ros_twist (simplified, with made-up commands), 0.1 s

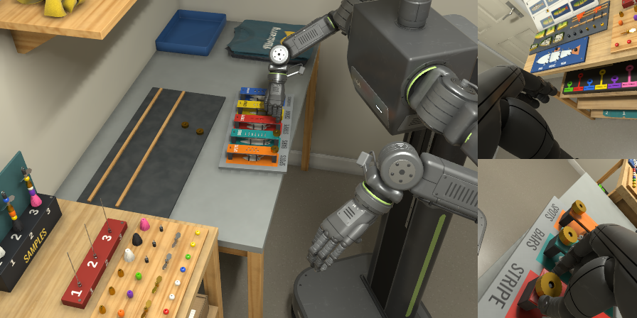R 209 -392 884, -1 0 -100, 44 90 0, 10, tips 12 23 104, 13 56 105, 6 36 59, -8 33 53, -18 33 48. L 380 389 1194, 0 0 -100, -99 -17 0, 81, tips 13 10 103, 18 -89 104, 3 -90 105, -11 -90 102, -24 -88 86. Base. Camera 699 927 1963, -19 -72 -67, -96 27 -2

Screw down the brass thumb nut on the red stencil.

right_twist: {linear: {x: 0.000, y: 0.000, z: 0.000}, angular: {x: 0.00, y: 0.02, z: -1.55}}
right_gripper: {position: 0.000}
right_thumb: {thumb_x: 0.000, thumb_y: 0.000, thumb_z: 0.000}
right_index: {index_x: 0.000, index_y: 0.000, index_z: 0.000}
right_middle: {middle_x: 0.000, middle_y: 0.000, middle_z: 0.000}
right_ring: {ring_x: 0.001, ring_y: 0.000, ring_z: -0.013}
right_little: {little_x: 0.000, little_y: 0.000, little_z: 0.000}
left_twist: {linear: {x: 0.000, y: 0.000, z: 0.000}, angular: {x: 0.00, y: 0.00, z: 0.00}}
left_gripper: {position: 0.081}
left_thumb: {thumb_x: 0.000, thumb_y: 0.000, thumb_z: 0.000}
left_index: {index_x: 0.000, index_y: 0.000, index_z: 0.000}
left_middle: {middle_x: 0.000, middle_y: 0.000, middle_z: 0.000}
left_ring: {ring_x: 0.000, ring_y: 0.000, ring_z: 0.000}
left_little: {little_x: 0.000, little_y: 0.000, little_z: 0.000}
cmd_vel: {linear: {x: 0.000, y: 0.000}, angular: {z: 0.00}}
